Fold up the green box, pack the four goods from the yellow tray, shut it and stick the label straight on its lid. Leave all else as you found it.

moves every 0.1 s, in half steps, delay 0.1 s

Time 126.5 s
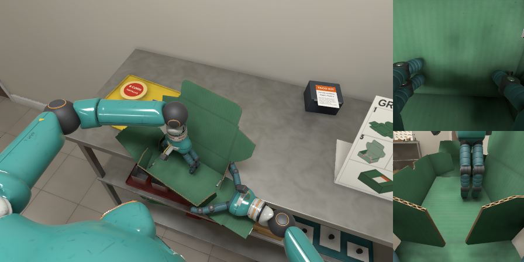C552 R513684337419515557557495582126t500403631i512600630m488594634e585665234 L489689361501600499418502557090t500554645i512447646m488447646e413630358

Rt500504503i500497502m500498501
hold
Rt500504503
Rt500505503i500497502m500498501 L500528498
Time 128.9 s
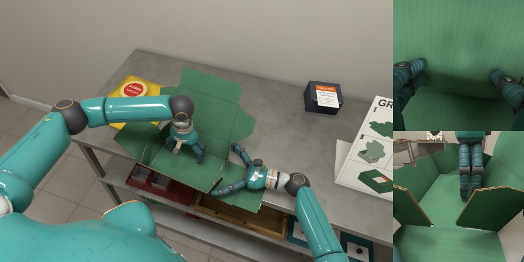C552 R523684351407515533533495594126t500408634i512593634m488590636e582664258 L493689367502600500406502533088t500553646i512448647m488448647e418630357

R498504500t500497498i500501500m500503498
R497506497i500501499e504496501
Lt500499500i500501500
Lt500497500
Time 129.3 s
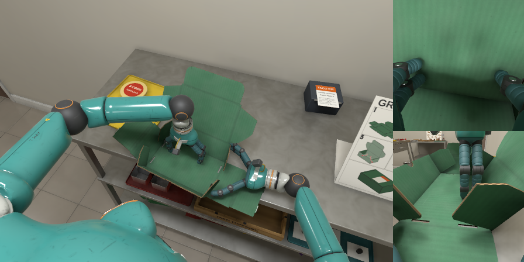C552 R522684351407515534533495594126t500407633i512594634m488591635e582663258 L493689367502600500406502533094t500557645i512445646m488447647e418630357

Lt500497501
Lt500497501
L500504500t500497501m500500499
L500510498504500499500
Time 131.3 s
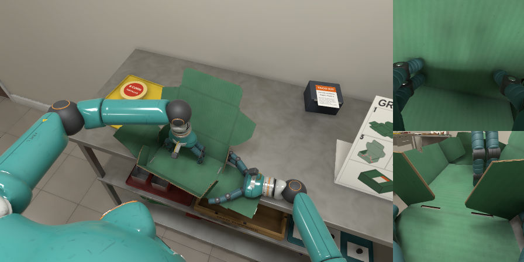C552 R520690346407519530530494595126t500413639i512595634m488585640e582665256 L493689367504600507406502533092t500556645i512447646m488447647e416630357

Ri500490506 Lt500490501
R500500502500500500500i500489507
Ri500488507
Ri500488507 Lt500489501
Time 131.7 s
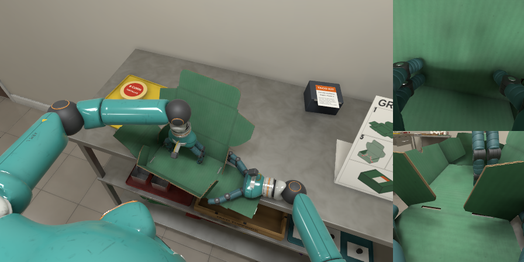C552 R520690346407519531530494595126t500413639i512592636m488585640e582665255 L493689367505600507406502533092t500555645i512446647m488447647e415630357

Ri500488506 Li500501501
Ri500488506
Ri500489505
Ri500490505 Lt500489501
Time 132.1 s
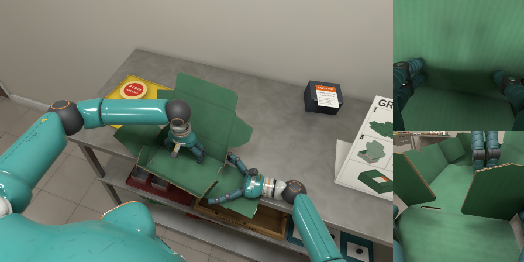C552 R520690346407519531530493595126t500413639i512587639m488585640e582665255 L493689367505600507406502533092t500555645i512446647m488447647e415630357

Ri500490505 Lt500488501
Li500502501
hold
Ri500492504
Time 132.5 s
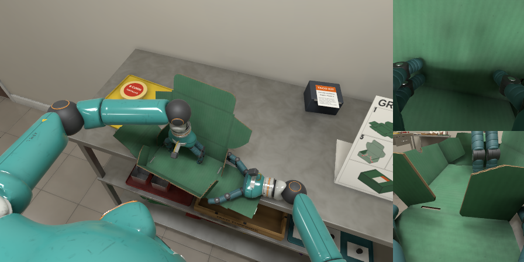C552 R520690346407519531530493595126t500413639i512584640m488585640e582665255 L493689367505600507406502533091t500555645i512446647m488447647e415630357

R498502500500500500500
R495502497500504500500 Lt500488501i500503501
R491502494500506500500i500493504
R489504493500508500500 Lt500487501
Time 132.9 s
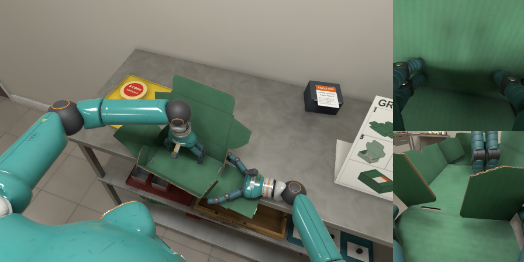C552 R520690346407519533532493595126t500414639i512584640m488585640e582665254 L493689367504600507406502533091t500555645i512446646m488447647e416630357

R489504495500508500500i500493504
R488504499500512500500
R485504503498514500500i500492504 Li500504501
R485502504498516501500i500491504
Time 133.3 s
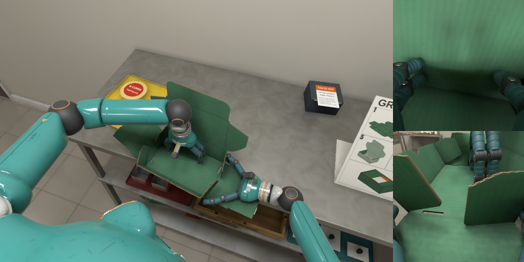C552 R518690345410519540539492592126t500414639i512586640m488585640e582666250 L493689367504600507406502533092t500555645i512446646m488447647e416630357

R485500504500514502500 Lt500486501i500504502
R488492505
R492486506497500503500t500502501 Li500505502
R494480509497498505500i500491504
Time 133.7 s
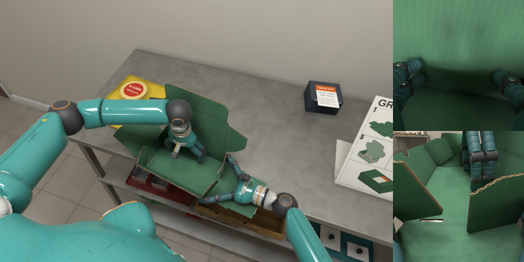C552 R516690346414519548548493588126t500412638i512586639m488585640e582667246 L493689367504600507406502533091t500555645i512446646m488447647e416630357

R496478507499500506500t500503502
R496478507t500504502e506490508
R498480508499498504500 Lt500485501
Rt500504502 Li500506502
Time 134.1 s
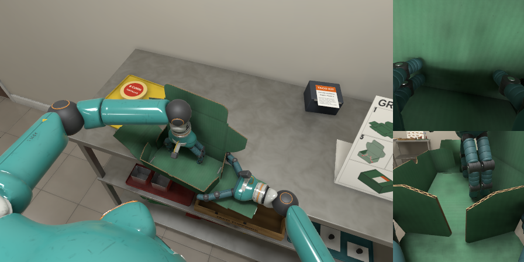C552 R515686347414517548548496588126t500412638i512584640m488585640e583666247 L493689367504600507406502533091t500555645i512446646m488447647e416630357

R501496506500500502500t500504502i500494503
Ri500496503
Ri500496502
Rt500503502i500497502
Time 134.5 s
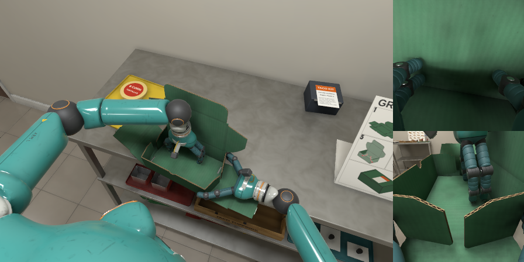C552 R515684347413515547547497588126t500414638i512583641m488585640e583665248 L493689367505600507406502533091t500554646i512446647m488447647e416630357

L500526498i500507502
R501498506i500498502 L499494496
R502498509i500497502 L498456491i500507501
Ri500497501 L496420493t500498500i500503500
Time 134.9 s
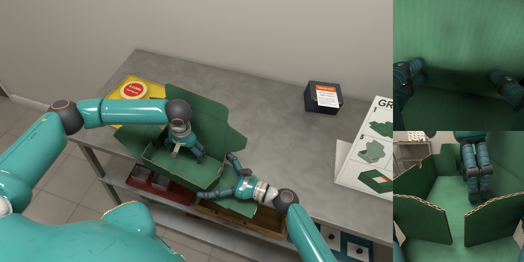C552 R516684347413515547547497588126t500413638i512584641m488585640e583666248 L493689367504600507406502533082t500546646i512449648m488447647e415630357

Rt500503502 L489408493t500505500i500499499m500502500
Ri500497501 L473422502497502497500t500499499i500506499m500511500
Ri500498501 L454440513495504495500t500496499i500509499
L430460526491506494500t500499499m500511499
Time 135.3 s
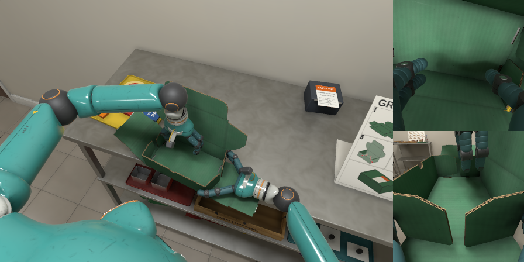C552 R516683348413515547547497588126t500414639i512584640m488585640e583665248 L490671366506600507406503534076t500544646i512453647m488450647e412621359

L411474536490510491500t500498500m500504500
L401482542488512489500t500499500i500501500m500500499
L397482543488512489500t500494500i500504500m500503500e400486478
R500504500t500502501 L397482543488510491500t500499500i500501500m500502500
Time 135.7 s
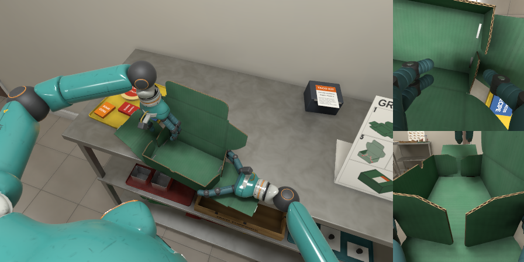C552 R516684348413515547547497588126t500414639i512585640m488585640e583665248 L473663373513599500409512539064t500541646i512460647m488459647e393619358

L399482543488510491500
L403492542487510485500
Ri500498501 L412502538485508478500
L419518538479506466500
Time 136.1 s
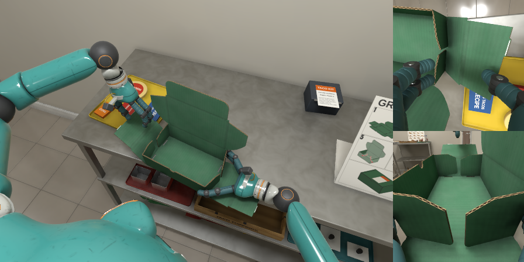C552 R516684348413515547547497588126t500414639i512585640m488585640e583665248 L451659383522597490414524545061t500540646i512462647m488461646e375616352

L427532536474502455500
L434542535474500448500
Rt500501501 L441544533474500448500
L451548525476502455500
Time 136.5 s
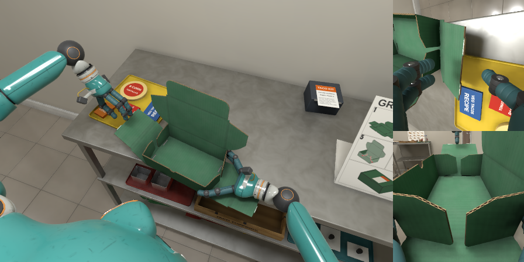C552 R516684348413515547547497588126t500414639i512585639m488585640e583665248 L436664390550582473427557539062t500540646i512461647m488461646e365623345

L467550519482500465500
Ri500497502 L488554507491500479500
L507554498
Rt500503501i500497502 L510536494
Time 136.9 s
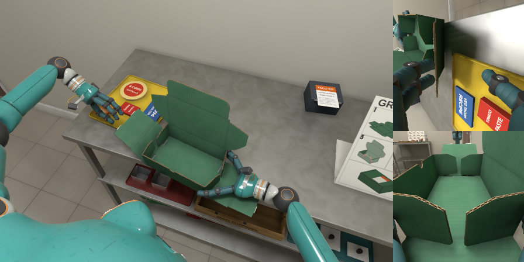C552 R516684348413515547547497588126t500413639i512586639m488585640e583665248 L429674394569562463446579529062t500540646i512461647m488461646e368634344

hold
L500504500
hold
hold
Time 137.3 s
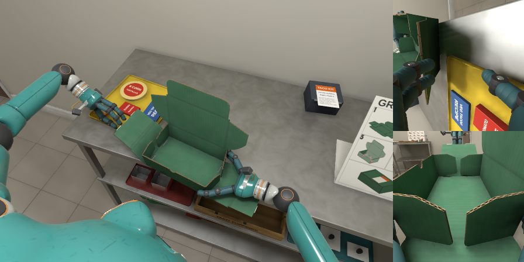C552 R516684348413515547547497588126t500414639i512586639m488585640e583665248 L430679393569562463446579529062t500540646i512461647m488461646e368636344

Ri500496502
L511498497500500498500
L535490490501502496500e501498502
L556484483501506496500e503498503
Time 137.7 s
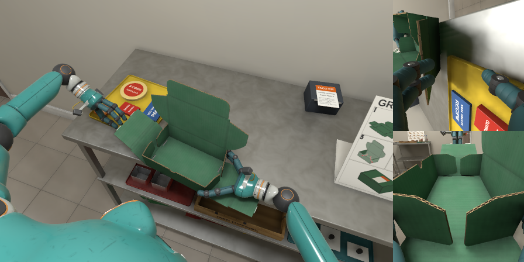C552 R516684348413515547547497588126t500414638i512586640m488585640e583665248 L432678393570561463447579530062t500540646i512461647m488461646e368636344

Ri500496503 L561476480503506495500e503498503
L557472477504506493500
L555464478507506489500
L557474479510510486500
